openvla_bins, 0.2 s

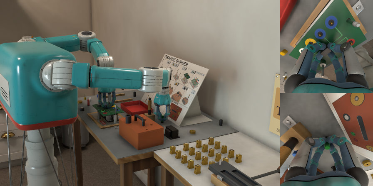R 108 120 1674, 0 95 30, 59 24 -77, 5, tips 0 -8 122, 10 0 122, 0 11 123, -9 0 122. L -158 64 1701, 2 95 30, 43 27 -86, 17, tips 0 13 122, 10 0 123, 0 -18 122, -11 0 123. Base. Camera 638, 0 -95 -30

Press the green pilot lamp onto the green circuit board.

128 128 128 128 128 128 0 128 128 128 128 128 128 128 128 128 127 129 128 129 131 129 128 128 128 5 128 128 128 128 128 128 128 128 128 128 128 128 128 128 128
